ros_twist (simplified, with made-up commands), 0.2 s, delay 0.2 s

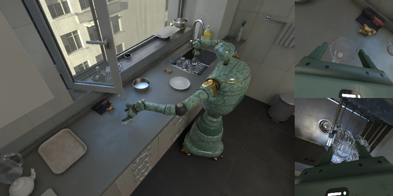R 495 -394 82, -1 0 -100, -60 80 1, 69. L 510 751 94, 61 43 -66, 57 -82 0, 97. Base. Camera -216 1241 1137, 48 -52 -71, -75 -66 -3

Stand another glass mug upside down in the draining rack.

right_twist: {linear: {x: 0.013, y: -0.005, z: -0.075}, angular: {x: 0.00, y: 0.00, z: 0.00}}
right_gripper: {position: 0.059}
left_twist: {linear: {x: 0.012, y: 0.011, z: -0.024}, angular: {x: 0.00, y: 0.00, z: 0.00}}
left_gripper: {position: 0.098}
cmd_vel: {linear: {x: 0.000, y: 0.000}, angular: {z: 0.00}}
